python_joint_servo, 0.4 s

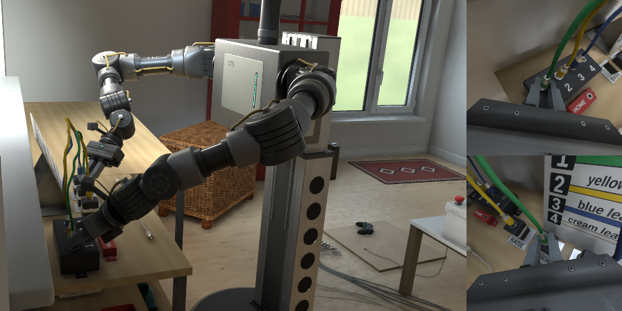R joints 82 39 -110 119 -23 -47 110, 560 -121 84, 65 39 -65, 51 -86 0, 16. L joints 83 43 -111 82 -16 9 80, 680 219 71, 46 -60 -65, -80 -60 0, 16. Torso joints 659. Base. Camera 950 1274 601, -51 -81 -29, -85 52 7
right.servo_j([1.433, 0.677, -1.921, 2.080, -0.394, -0.817, 1.925])
right.gripper.move(0.016)
left.servo_j([1.455, 0.746, -1.932, 1.435, -0.282, 0.151, 1.400])
left.gripper.move(0.016)
torso.move(0.659)
base.move(0.000, 0.000, 0.000)

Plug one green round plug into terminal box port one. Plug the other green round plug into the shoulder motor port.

right.servo_j([1.436, 0.679, -1.918, 2.086, -0.403, -0.816, 1.929])
right.gripper.move(0.000)
left.servo_j([1.460, 0.748, -1.930, 1.445, -0.292, 0.143, 1.403])
left.gripper.move(0.000)
